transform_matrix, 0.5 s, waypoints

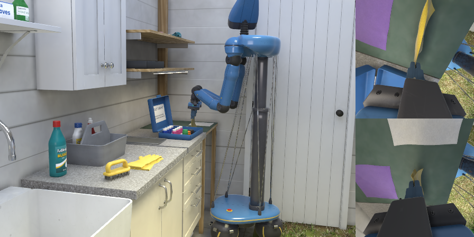R 451 -175 107, 11 8 -99, -99 -11 -12, 3. L 433 -18 107, 13 -8 -99, -99 -11 -12, 2. Base. Camera -272 3079 538, 26 -96 -14, -97 -26 1
right matrix: 0.121 -0.986 0.113 0.451 -0.991 -0.113 0.076 -0.175 -0.062 -0.121 -0.991 0.107; gripper: 0.003
left matrix: 0.099 -0.986 0.133 0.433 -0.991 -0.111 -0.079 -0.018 0.093 -0.124 -0.988 0.107; gripper: 0.002
base: 0.000 0.000 0.000

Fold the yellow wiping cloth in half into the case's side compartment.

right matrix: 0.393 -0.914 0.103 0.478 -0.919 -0.387 0.074 -0.143 -0.028 -0.123 -0.992 0.106; gripper: 0.005
left matrix: 0.370 -0.915 0.159 0.417 -0.920 -0.384 -0.074 0.001 0.129 -0.119 -0.984 0.106; gripper: 0.000
